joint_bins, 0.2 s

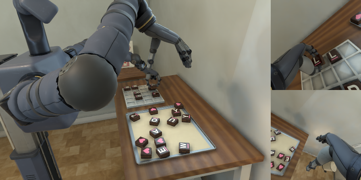R joints 115 42 -76 111 -96 99 -113, 489 -141 408, 0 0 -100, 100 0 0, 96, tips 15 -12 123, 21 106 124, 4 106 125, -13 107 122, -28 104 102. L joints 100 85 -120 98 69 -36 31, 511 504 66, 0 0 -100, -99 -11 0, 38, tips 15 -20 124, 24 -73 125, 7 -73 125, -10 -41 61, -22 -40 55. Torso joints 720. Camera 374 -742 601, 1 91 -41, 99 -5 -10

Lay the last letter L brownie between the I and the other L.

128 128 128 128 128 128 128 255 128 128 128 128 128 128 128 128 128 128 128 128 128 128 128 122 125 126 124 130 137 124 60 128 128 128 128 128 128 128 128 128 128 128 128 128 128 128 128
